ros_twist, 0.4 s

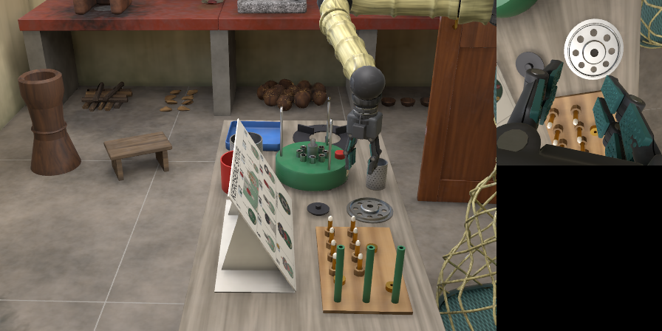R 594 9 164, -1 -1 -100, -77 64 0, 50. Camera 1159 1412 943, -16 -87 -47, -98 19 -2

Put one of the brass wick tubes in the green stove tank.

twist: {linear: {x: 0.147, y: 0.144, z: -0.097}, angular: {x: 0.00, y: 0.00, z: -0.15}}
gripper: {position: 0.050}
